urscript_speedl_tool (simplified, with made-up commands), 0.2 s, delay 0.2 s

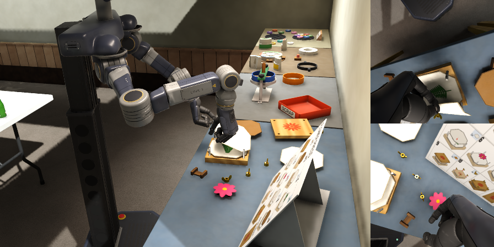R 79 609 1148, -57 74 36, 63 67 -39, 9, tips 15 30 125, 15 64 126, 7 43 74, -10 40 66, -22 39 59. L 98 681 1407, 89 43 -11, 45 -86 26, 0, tips 15 -39 125, 17 -51 125, 6 -45 64, -10 -42 57, -21 -41 52. Base. Camera 1658, -2 44 90, 100 5 0

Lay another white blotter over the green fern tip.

right: speedl(in_tool([0.000, 0.000, 0.000, 0.00, 0.00, 0.00]), a=5)
right: rq_move(230)
right: set_thumb([0.000, 0.000, 0.000])
right: set_index([0.000, 0.000, 0.000])
right: set_middle([0.000, 0.000, 0.000])
right: set_ring([0.000, 0.000, 0.000])
right: set_little([0.000, 0.000, 0.000])
left: speedl(in_tool([0.002, -0.005, 0.009, 0.19, -0.08, -0.15]), a=5)
left: rq_move(255)
left: set_thumb([0.000, 0.000, 0.000])
left: set_index([0.000, 0.000, 0.000])
left: set_middle([0.000, 0.000, 0.000])
left: set_ring([0.000, 0.000, 0.000])
left: set_little([0.000, 0.000, 0.000])
set_base([0.000, 0.000, 0.00])
